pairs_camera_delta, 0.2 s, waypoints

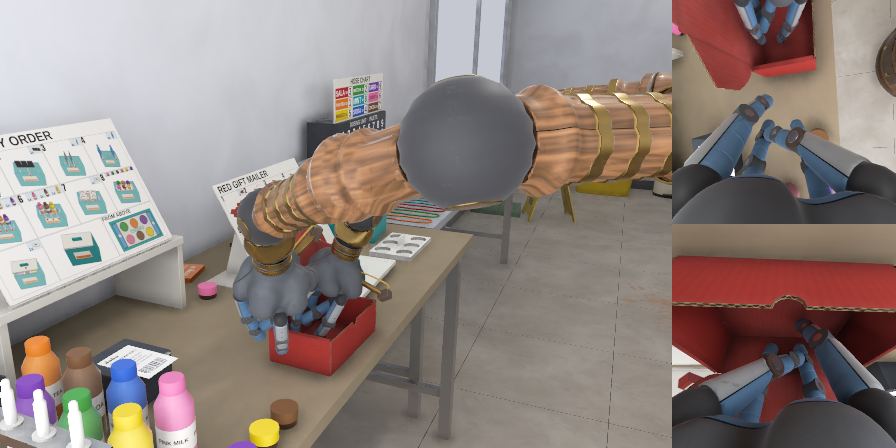R -44 210 1305, -33 85 42, -89 -14 -43, 0, tips 0 29 160, 32 5 190, -1 37 190, -32 4 190. L -95 176 1079, 0 66 75, 98 -13 12, 0, tips 0 -27 160, 32 -5 189, -1 -36 190, -33 -3 189. Base. Camera 1377, 0 -96 -29

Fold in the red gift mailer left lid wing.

R: position x=+0 y=-1 z=-2 rotation rx=-8.0 ry=+7.3 rz=+0.2 thumb thumb_x=+0 thumb_y=+1 thumb_z=-1 index index_x=+0 index_y=+0 index_z=+0 middle middle_x=+0 middle_y=-4 middle_z=-1 ring ring_x=+0 ring_y=-1 ring_z=+0 | L: position x=-18 y=+2 z=-8 rotation rx=+2.2 ry=-8.2 rz=-7.2 thumb thumb_x=+0 thumb_y=-2 thumb_z=-2 index index_x=+0 index_y=+0 index_z=+0 middle middle_x=+0 middle_y=+3 middle_z=-1 ring ring_x=+0 ring_y=+0 ring_z=+0 | base forward=+0 left=+0 turn_left=+0.0
